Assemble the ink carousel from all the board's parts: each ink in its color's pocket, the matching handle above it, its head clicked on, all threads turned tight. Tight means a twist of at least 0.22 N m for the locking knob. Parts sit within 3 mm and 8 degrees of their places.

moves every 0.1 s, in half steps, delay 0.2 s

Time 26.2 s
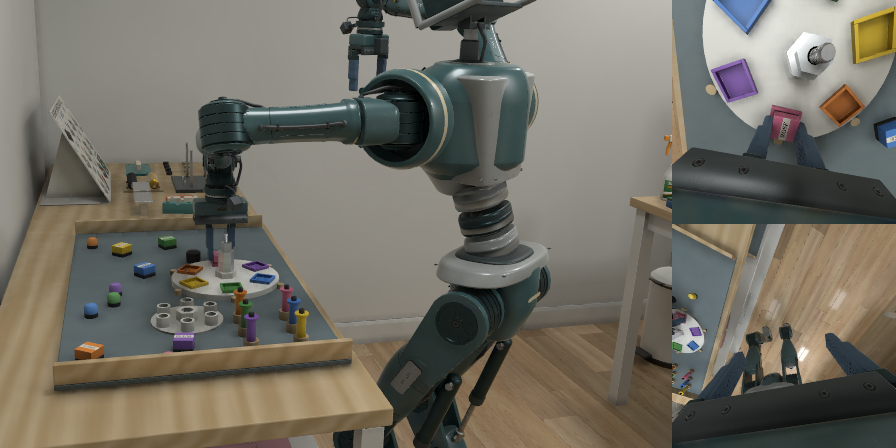C515 R524538719500600500557500582110e593495748 L445623639499600500404500472031e458542570

hold
L500492500
L500480500500496500500
L494466499500490500500
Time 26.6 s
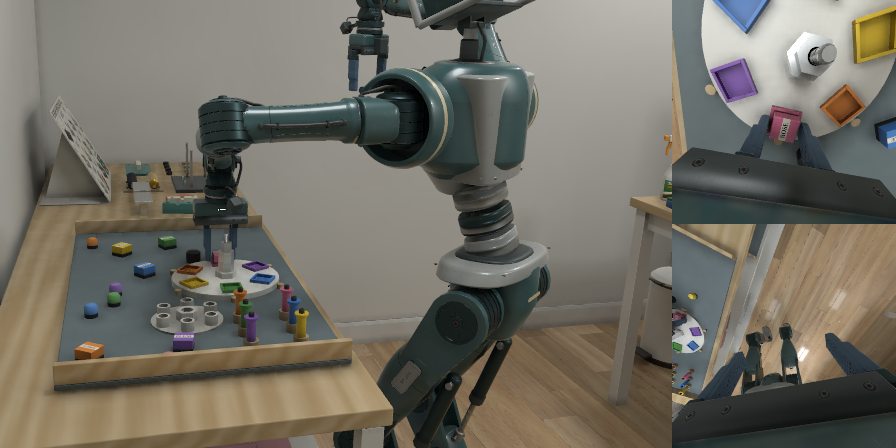C515 R524538719500600500557500582110e593495748 L445623639499600501404500472041e458541570

L483456493500484500503
L466460486498478500504
L445476478498472500500
L433490474500470500500
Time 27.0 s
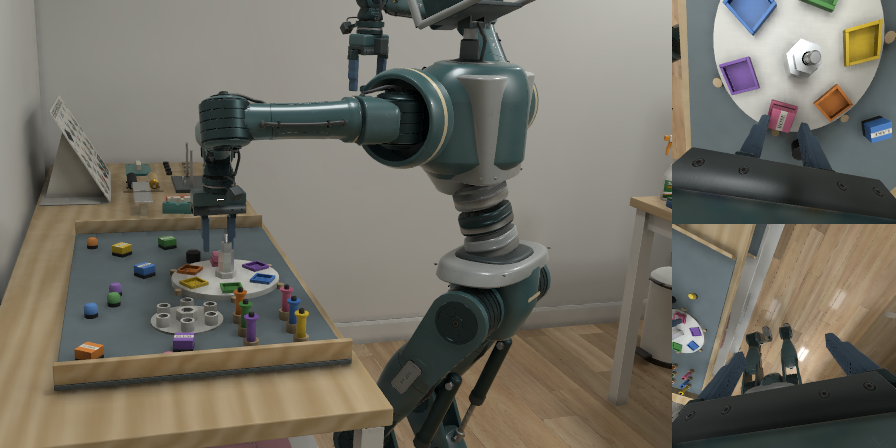C515 R524538719500600500557500582110e593495748 L443617639499600501406500465043e458539568

L434496472500468500500
L435496475500468500503
L437494475500468500500
L433494474500468500500e497496506
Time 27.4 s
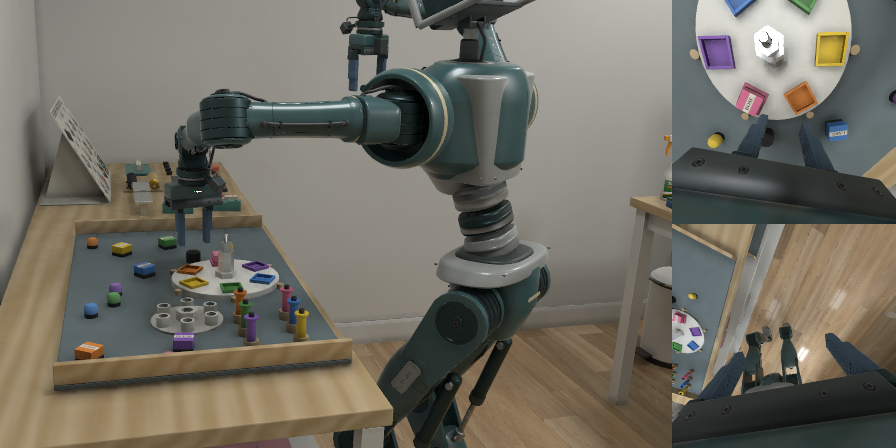C515 R524538719500600500557500582110e593495748 L430613633500600501417500445045e459538566

L428498471500470502500e496498511
L433508474500474502500e493502515
L451522479500480500500
L470526489500488502500
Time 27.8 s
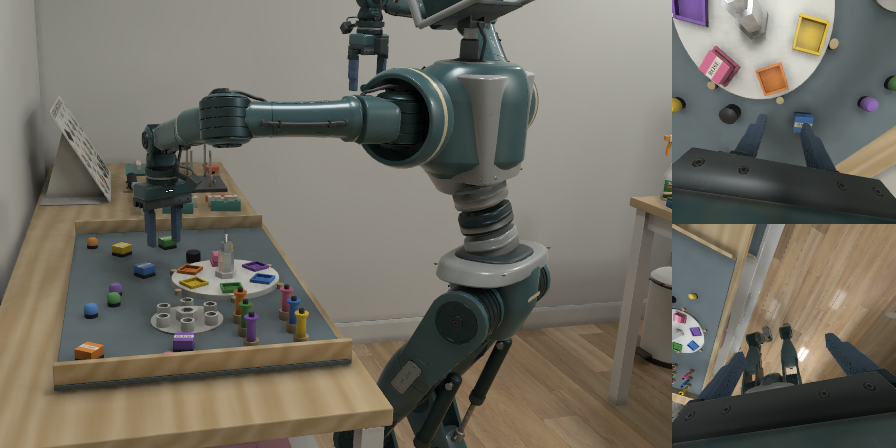C515 R524538719500600500557500582110e593495748 L414612626500600501434500425048e458539569

L489526494
L498520500
L500512500500500500500
L500506500
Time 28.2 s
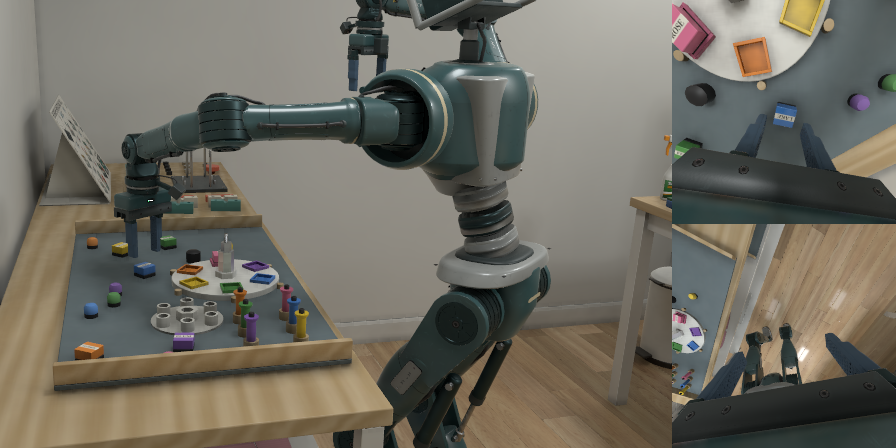C515 R524538719500600500557500582110e593495748 L408617624499600501440500420048e458541570

hold
hold
L500512500
L498524500
